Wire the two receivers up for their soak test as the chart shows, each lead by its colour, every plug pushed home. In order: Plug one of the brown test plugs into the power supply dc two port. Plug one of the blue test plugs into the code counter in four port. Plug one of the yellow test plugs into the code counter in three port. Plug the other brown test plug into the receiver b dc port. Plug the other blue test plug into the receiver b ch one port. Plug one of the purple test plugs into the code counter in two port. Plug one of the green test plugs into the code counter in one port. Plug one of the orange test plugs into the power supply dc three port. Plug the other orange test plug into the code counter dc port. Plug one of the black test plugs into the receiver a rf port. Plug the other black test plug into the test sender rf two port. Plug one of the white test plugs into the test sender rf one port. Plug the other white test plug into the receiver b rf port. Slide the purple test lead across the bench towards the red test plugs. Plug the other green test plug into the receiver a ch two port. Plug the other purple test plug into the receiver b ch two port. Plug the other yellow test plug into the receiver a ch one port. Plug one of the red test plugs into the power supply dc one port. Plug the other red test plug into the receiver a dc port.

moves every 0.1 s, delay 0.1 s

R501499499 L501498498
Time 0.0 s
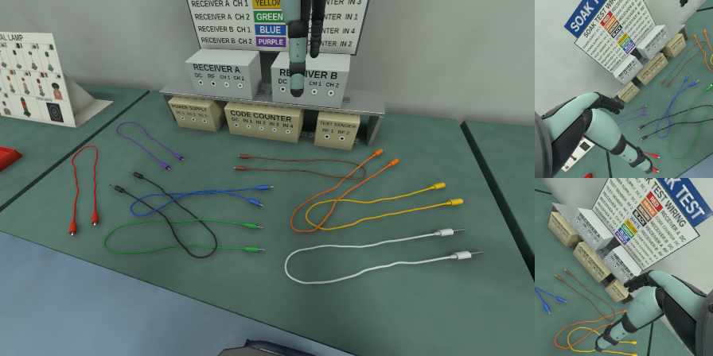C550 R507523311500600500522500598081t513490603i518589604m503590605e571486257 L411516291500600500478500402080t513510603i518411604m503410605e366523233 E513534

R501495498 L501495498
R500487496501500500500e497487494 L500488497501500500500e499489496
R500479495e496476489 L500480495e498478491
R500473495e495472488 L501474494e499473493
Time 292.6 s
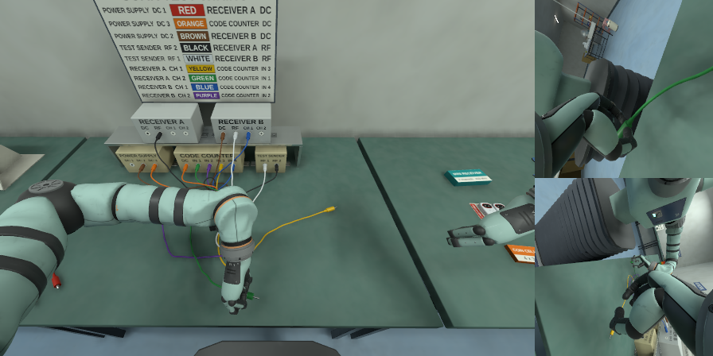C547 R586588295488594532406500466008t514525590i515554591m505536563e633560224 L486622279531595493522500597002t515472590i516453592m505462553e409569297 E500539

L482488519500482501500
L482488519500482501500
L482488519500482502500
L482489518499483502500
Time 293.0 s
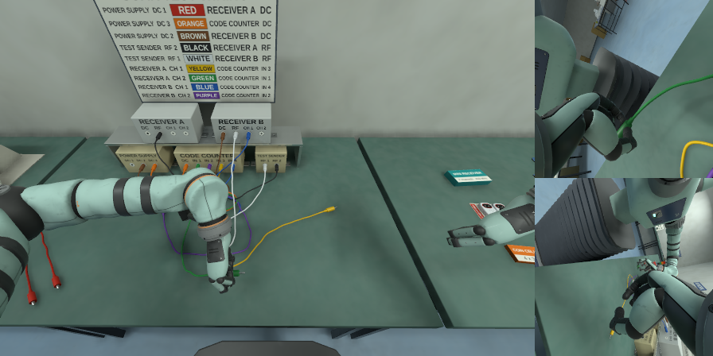C547 R586588295488594532406500466008t514525590i515554591m505536563e633560224 L478617288530595502494500600002t515472590i516453592m505462553e398566291 E500539

L482489518500483501500
L482489519500482501500
L482489519499482502500
L482488519499482502500
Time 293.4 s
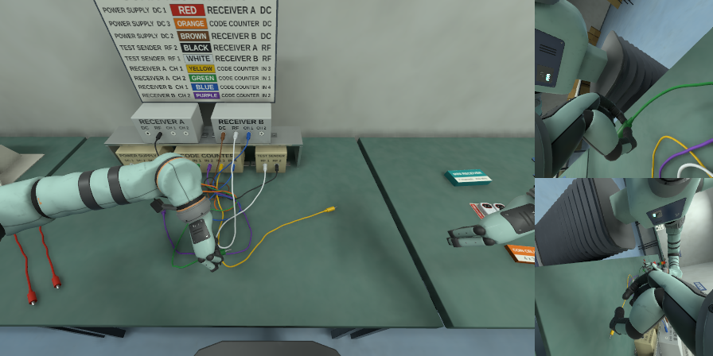C547 R586588295488594532406500466008t514525590i515554591m505536563e633560224 L470612297526596509467500594002t515472590i516453592m505462553e389562285 E500539

L483488519500482501500
L483489519500482501500
L482489519499482501500
L482488519499482501500
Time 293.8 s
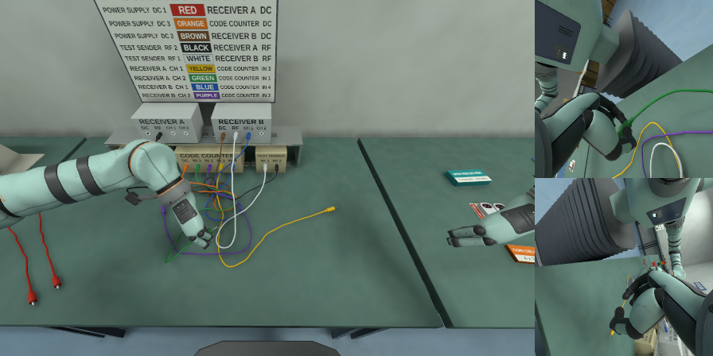C547 R586588295488594532406500466008t514525590i515554591m505536563e633560224 L463608305521597514444500583001t515472590i516453592m505462553e383559280 E500539

L482488519499482501500
L483488519499482501500
L483489519499482501500
L482489519499482501500
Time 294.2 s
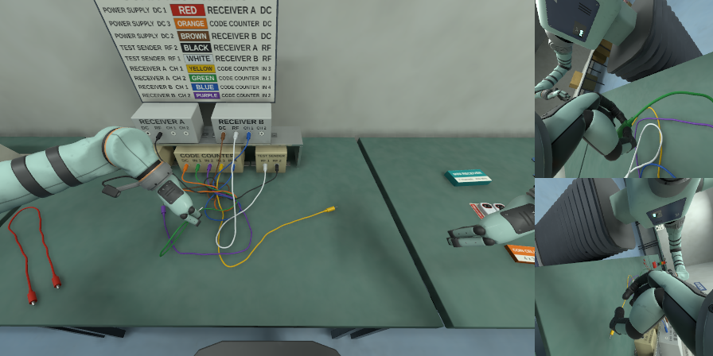C547 R586588295488594532406500466008t514525590i515554591m505536563e634560224 L454603315514597517421501562001t515472590i516453592m505462553e379556275 E500539

L482488520499482501500
L483488519499482501500
L483488519499482501500
L482488519499482501500
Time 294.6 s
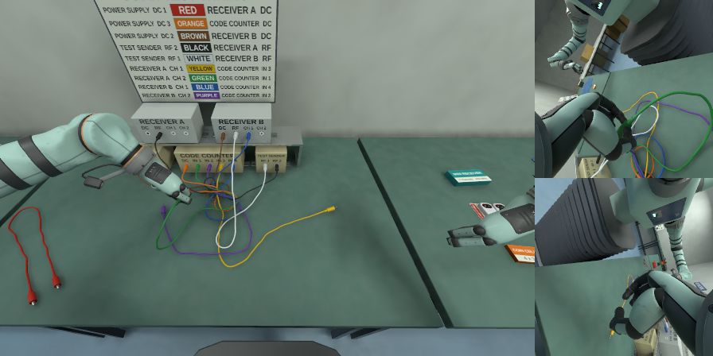C547 R586588295488594532406500466008t514525590i515554591m505536563e634560224 L446598325508598518407501537001t515472590i516453592m505462553e376553272 E500539

L483489519499483500500
L484489518499484500500
L486490516500485500500
L489492512500488500500
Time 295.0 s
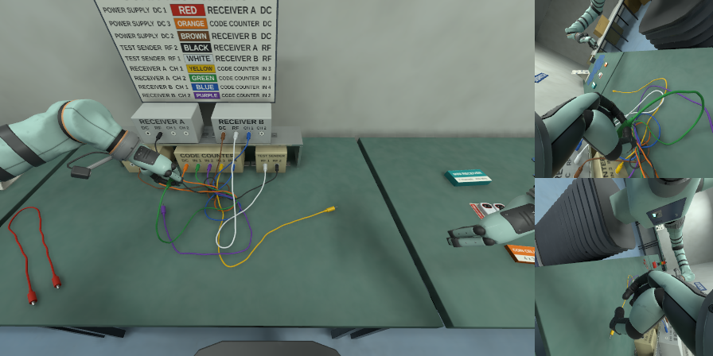C547 R586588295488594532406500466008t514525590i515554591m505536563e634560224 L440594333503598517401501514001t515472590i516453592m505462553e375550271 E500539

L493495506500493501500
hold
hold
hold
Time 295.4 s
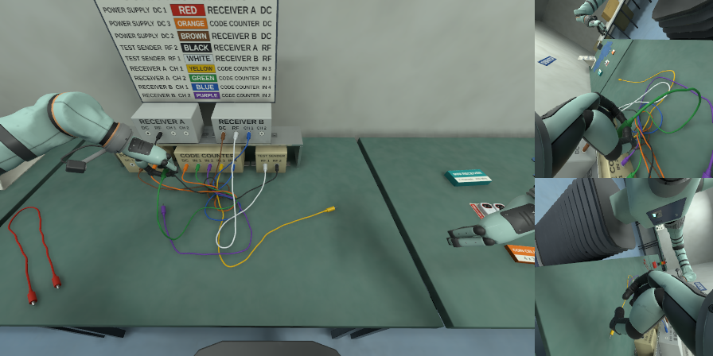C547 R587588295488594532406500466008t514525590i515554591m505536563e634560224 L435592337500599517400500499001t515472590i516453592m505462553e375549270 E500539

B504501500
B516503499
B531506499
B540508499
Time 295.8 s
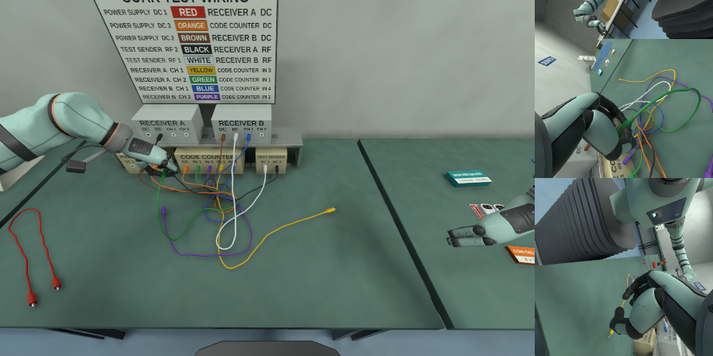C547 R586588296488594533406500466008t514525590i515554591m505536563e633560227 L435591338500598518400500499001t515472590i516453592m505462553e375550273 E500539

B540508498
B531507499
B516504500
hold
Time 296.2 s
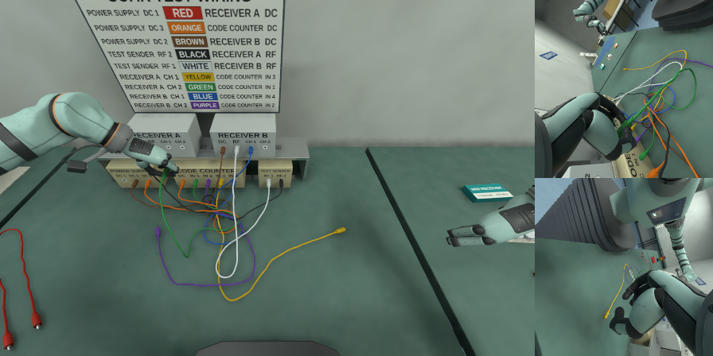C548 R587588294488594531406499466008t514525590i515554591m505536563e634559221 L436593336500599516400500499001t515472590i516453592m505462553e376549267 E500539

L501492489501500500500
hold
hold
hold
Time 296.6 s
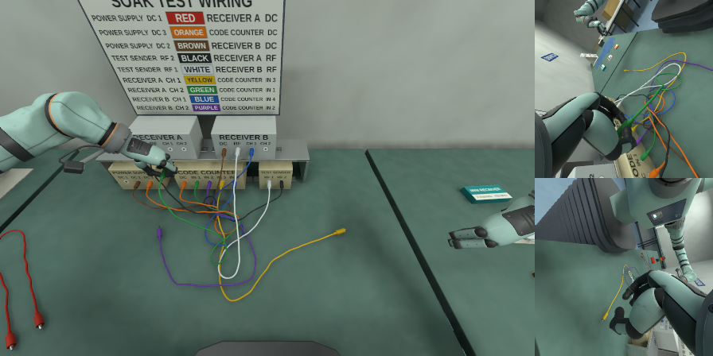C547 R586588295488594533406500466008t514525590i515554591m505536563e633560226 L435591337500598518400500499001t515472590i516453592m505462553e375549272 E500539

hold
hold
hold
hold
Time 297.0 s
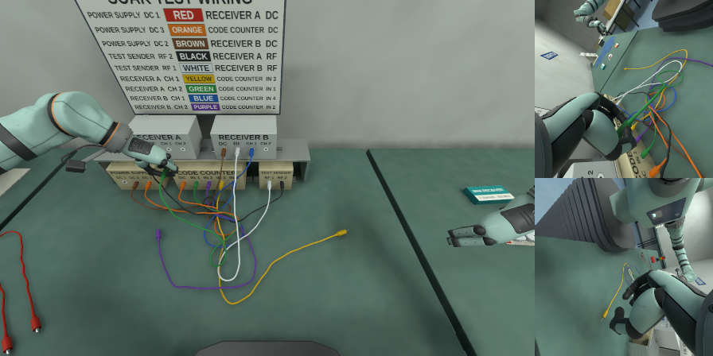C547 R587588295488594532406500466008t514525590i515554591m505536563e634560223 L435592337500599517400500499001t515472590i516453592m505462553e375549269 E500539

hold
hold
L499503512
L498507523
